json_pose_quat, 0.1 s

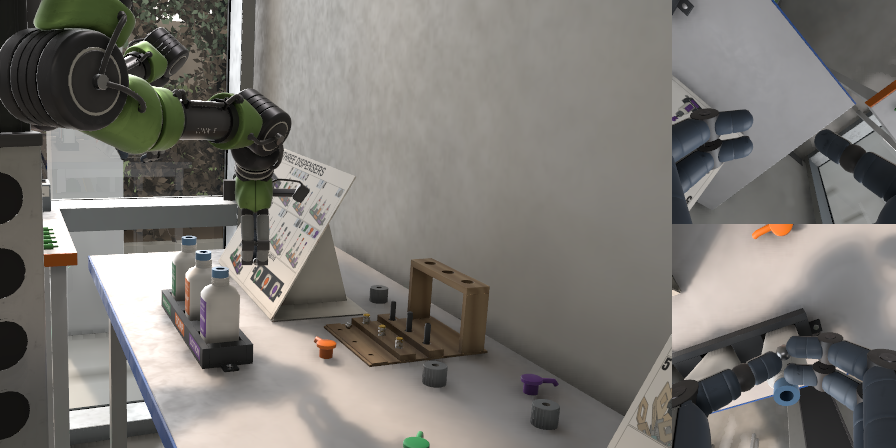R 267 -133 150, 0 -4 -100, -58 -82 3, 2, tips 0 -10 129, 12 11 131, -12 7 130. L 367 385 243, 0 0 -100, -34 94 0, 45, tips 0 32 130, 12 -31 131, -12 -31 131. Base. Camera -479 -1051 464, 69 69 -20, 71 -70 5
{"right": {"position": [0.267, -0.133, 0.150], "rotation": [0.017, 0.953, -0.302, 0.006], "gripper": 0.002, "thumb": [0.000, -0.010, 0.129], "index": [0.012, 0.011, 0.131], "middle": [-0.012, 0.007, 0.130]}, "left": {"position": [0.367, 0.385, 0.243], "rotation": [0.002, 0.173, -0.985, 0.002], "gripper": 0.045, "thumb": [0.000, 0.032, 0.130], "index": [0.012, -0.031, 0.131], "middle": [-0.012, -0.031, 0.131]}, "base": [0.000, 0.000, 0.000]}

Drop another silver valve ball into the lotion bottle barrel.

{"right": {"position": [0.233, -0.109, 0.167], "rotation": [0.004, 0.958, -0.286, 0.002], "gripper": 0.000, "thumb": [0.000, -0.008, 0.128], "index": [0.012, 0.008, 0.130]}, "left": {"position": [0.366, 0.385, 0.243], "thumb": [0.000, 0.032, 0.129], "index": [0.012, -0.031, 0.130], "middle": [-0.012, -0.031, 0.130]}}
